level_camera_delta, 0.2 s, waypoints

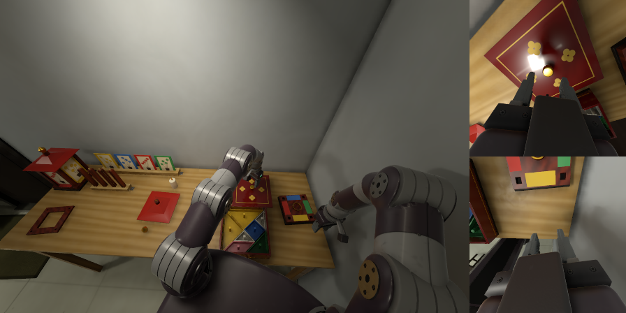R 370 726 280, 0 100 0, 99 0 17, 38. L 107 805 578, 0 100 0, 68 0 -74, 52. Base. Camera 894, 0 71 70, 100 0 0

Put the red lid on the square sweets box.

R500500500 L501505500 B500500500
